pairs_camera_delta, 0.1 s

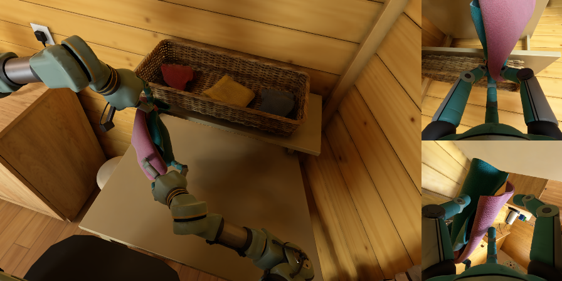R -155 90 741, -47 -34 82, -87 35 -35, 83, tips 0 -50 147, 43 25 147, -43 25 146. L -166 -99 654, 29 14 95, -94 24 26, 1, tips 0 13 146, 4 -1 146, -8 -4 150. Base. Camera 874, 7 -61 -79

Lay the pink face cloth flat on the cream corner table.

R: position x=-7 y=-10 z=+13 rotation rx=+0.1 ry=+0.0 rz=+0.0 grip=+1 thumb thumb_x=+0 thumb_y=+0 thumb_z=+0 index index_x=+0 index_y=+0 index_z=+0 middle middle_x=+0 middle_y=+0 middle_z=+0 | L: position x=+0 y=+0 z=+0 rotation rx=-0.1 ry=+0.0 rz=+0.0 grip=+51 thumb thumb_x=+0 thumb_y=-33 thumb_z=-24 index index_x=-39 index_y=+21 index_z=-43 middle middle_x=+44 middle_y=+26 middle_z=-49 | base forward=+0 left=+0 turn_left=+0.0
